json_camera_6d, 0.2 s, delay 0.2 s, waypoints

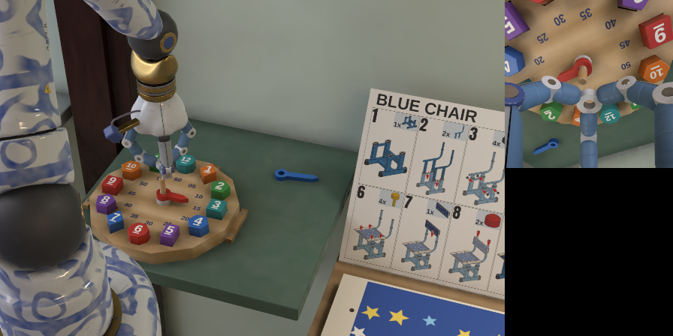R -148 -2 1376, -1 77 63, -25 -62 75, 19, tips 0 -17 132, 15 8 132, -16 9 132. Base. Camera 935, 0 -79 -62
{"arm": {"position": [-0.148, -0.002, 1.376], "rotation": [-0.967, 0.156, -0.200, -0.254, -0.615, 0.746], "gripper": 0.019, "thumb": [0.000, -0.017, 0.132], "index": [0.015, 0.008, 0.132], "middle": [-0.016, 0.009, 0.132]}, "base": [0.000, 0.000, 0.000]}

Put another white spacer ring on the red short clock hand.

{"arm": {"position": [-0.150, 0.009, 1.370], "rotation": [-0.967, 0.155, -0.201, -0.254, -0.609, 0.752], "gripper": 0.004, "thumb": [0.000, -0.015, 0.131], "index": [0.011, 0.007, 0.130], "middle": [-0.012, 0.008, 0.130]}, "base": [0.000, 0.000, 0.000]}
